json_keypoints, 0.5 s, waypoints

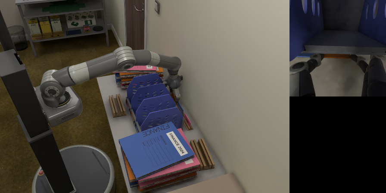R 791 -149 53, 13 -2 -99, 32 95 2, 82, tips 0 -55 176, 30 109 170, 0 51 178, -30 111 168. Base. Camera -128 -1052 1181, 44 60 -67, 81 -58 1
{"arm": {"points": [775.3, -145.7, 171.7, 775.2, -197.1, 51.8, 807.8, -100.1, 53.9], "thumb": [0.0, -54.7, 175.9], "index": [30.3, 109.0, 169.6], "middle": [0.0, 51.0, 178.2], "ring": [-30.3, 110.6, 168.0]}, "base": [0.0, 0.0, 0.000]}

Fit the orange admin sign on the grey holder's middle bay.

{"arm": {"points": [775.7, -145.5, 209.1, 777.9, -189.9, 89.4, 805.8, -106.8, 91.2], "thumb": [0.0, -52.8, 175.9], "index": [30.3, 119.5, 161.5], "middle": [0.0, 48.2, 178.3], "ring": [-30.3, 116.5, 163.4]}}
